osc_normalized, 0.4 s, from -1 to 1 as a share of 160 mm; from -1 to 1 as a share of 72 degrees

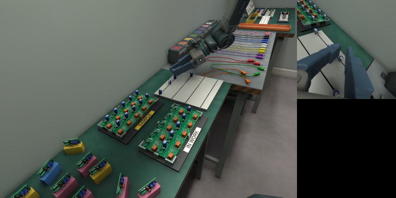R 700 -88 51, 62 58 -53, 69 -72 1, 18. Base. Camera 285 518 424, 57 -57 -59, -75 -65 -9

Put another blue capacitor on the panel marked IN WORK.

[-0.002, 0.011, 0.003, 0.000, 0.000, 0.000, 0.60, 0.000, 0.000, 0.000]
